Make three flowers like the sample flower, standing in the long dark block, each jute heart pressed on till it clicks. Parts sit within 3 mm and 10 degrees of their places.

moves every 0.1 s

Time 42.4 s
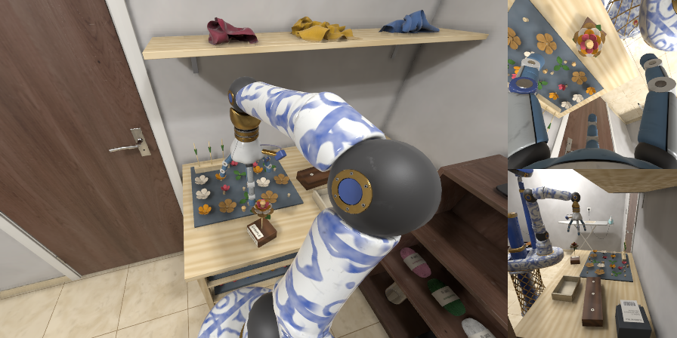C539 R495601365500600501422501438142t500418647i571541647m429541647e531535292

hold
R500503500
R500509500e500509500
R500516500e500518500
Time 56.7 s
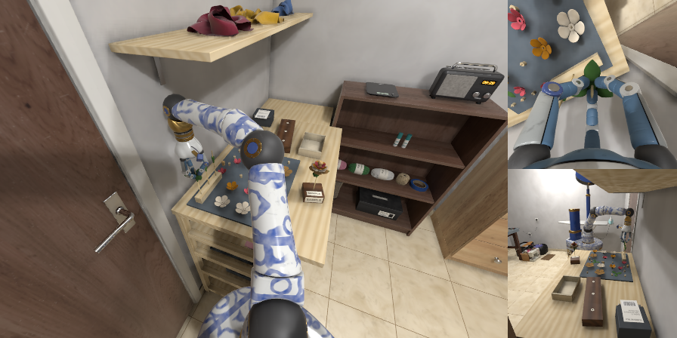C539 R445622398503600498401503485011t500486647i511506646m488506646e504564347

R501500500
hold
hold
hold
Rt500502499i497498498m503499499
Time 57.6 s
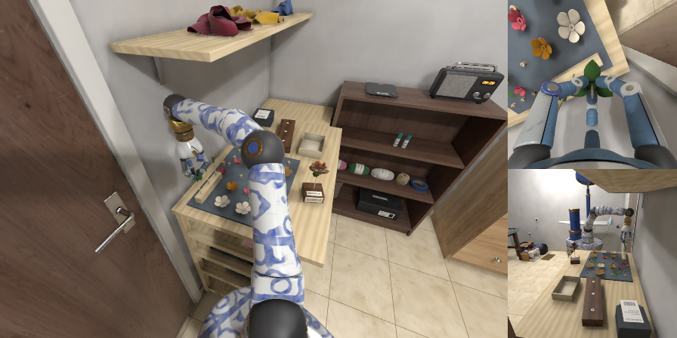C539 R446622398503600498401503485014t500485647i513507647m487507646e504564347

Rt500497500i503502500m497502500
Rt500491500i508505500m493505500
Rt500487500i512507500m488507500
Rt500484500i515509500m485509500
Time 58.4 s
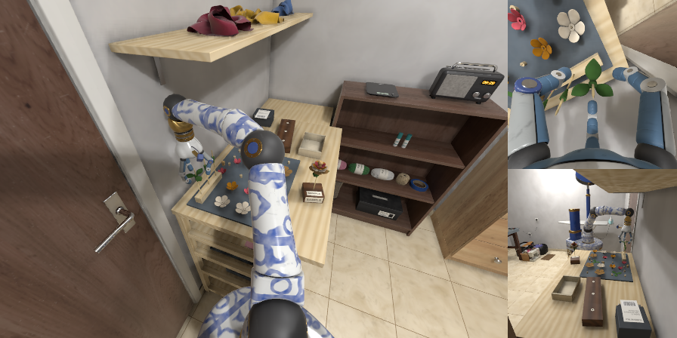C539 R446622398503600498401503485072t500456647i538522647m463522647e504564347

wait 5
R500499500
hold
R500498500
R500498500
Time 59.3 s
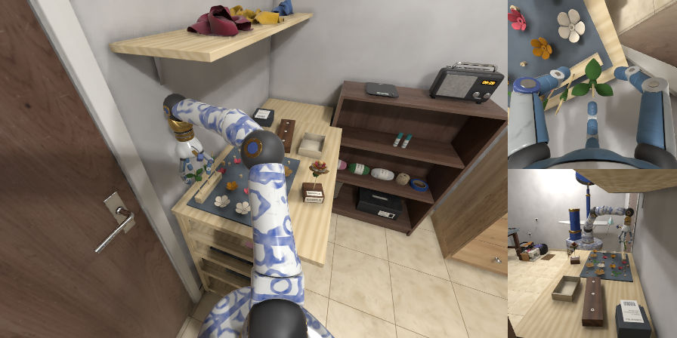C539 R446621398503600498401503485074t500455647i539522647m461522647e504564347

R500496500
R500492500
R505490500
R514491499e507491493
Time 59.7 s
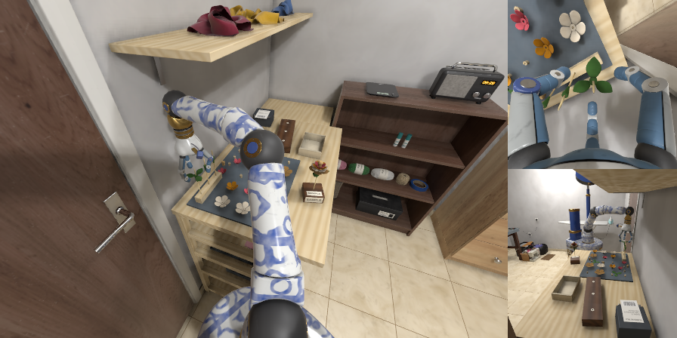C539 R446619398503600498401503485074t500455647i539522647m461522647e504563346

R527494498
R541499498
R549504498501499501500
R551507497
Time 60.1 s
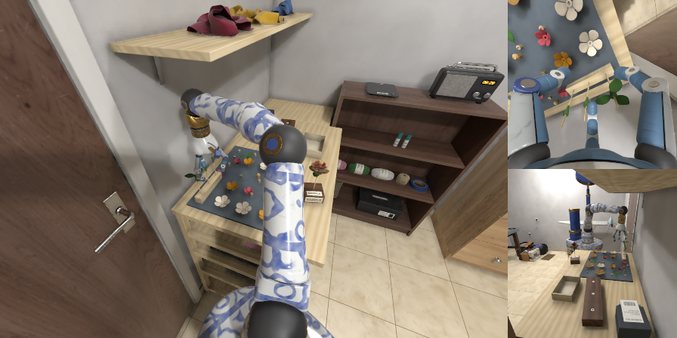C539 R459618398503600498401503485074t500455647i539522647m461522647e517557340

R551509497500500501500
R550511498
R549512497500500501500
R549513497e526493481
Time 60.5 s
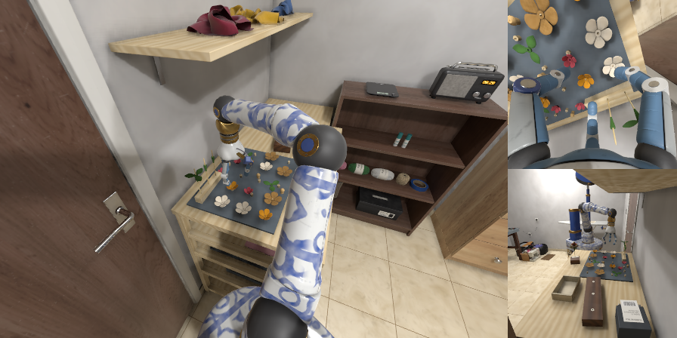C539 R484623396501600499401501485074t500455647i539522647m461522647e532553333

R549514497501500500500
R548516497501500500500
R547519497
R546522498500500501500
